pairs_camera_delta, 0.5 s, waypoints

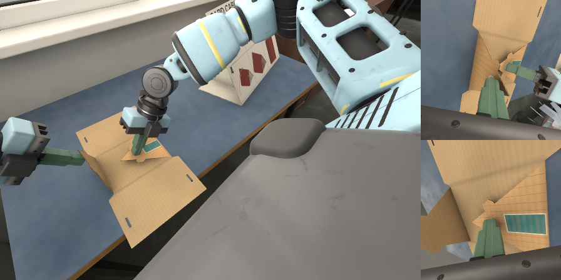R -207 28 490, -45 79 42, 63 -4 77, 0. L -297 43 389, 44 22 87, 63 -77 -12, 0. Base. Camera 428, 0 -62 -79

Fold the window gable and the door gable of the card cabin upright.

R: position x=+2 y=+0 z=+4 rotation rx=+0.5 ry=+0.7 rz=-1.2 | L: position x=+20 y=-10 z=+16 grip=+1 | base forward=+0 left=+0 turn_left=+0.0
